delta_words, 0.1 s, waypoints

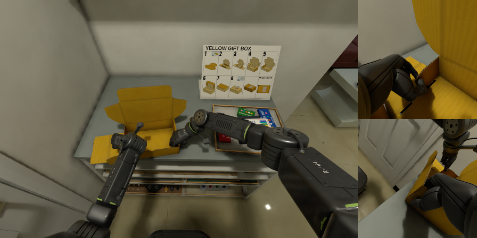R -2 668 366, -7 100 -3, -97 -8 -22, 3, tips 13 34 104, 17 50 104, 1 49 103, -11 49 101, -23 50 92. L -253 644 399, -1 89 47, 98 10 -16, 0, tips 19 -29 91, 16 -43 92, 6 -38 53, -9 -36 47, -18 -35 42. Base. Camera 1457, 0 78 63, 100 0 0

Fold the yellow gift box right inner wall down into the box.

R down 17 tipaway 0 close 2t504536476i500477487m503489494r501493497l500498500 L left 1 up 49 near 13 tipnear 4 cw 8 tipleft 4 open 7t499508500i499491500m500501503r500501502l501501501 B500500501
